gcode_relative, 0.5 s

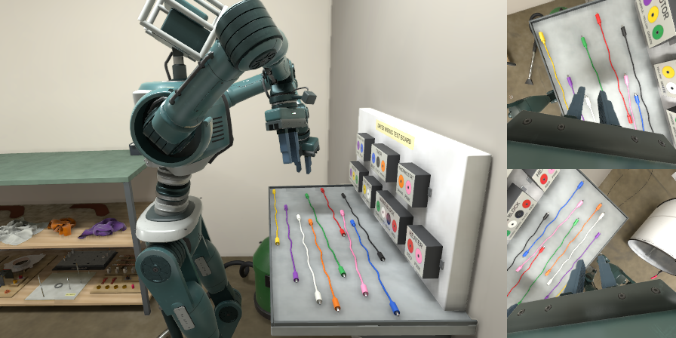R 324 -163 291, 10 -22 -97, -61 -78 12, 25. L 390 141 169, 14 31 -94, 86 -51 -4, 25. Base. Camera 263 -964 507, -4 96 -29, 100 3 -4

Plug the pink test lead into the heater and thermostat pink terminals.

T1 G91 G1 X26.2 Y-68.3 Z-78.7 A-4.5 B-5.5 C-18.0 S24.6
T2 G91 G1 X-2.8 Y-42.8 Z-37.4 A3.8 B-2.3 C11.6 S24.8
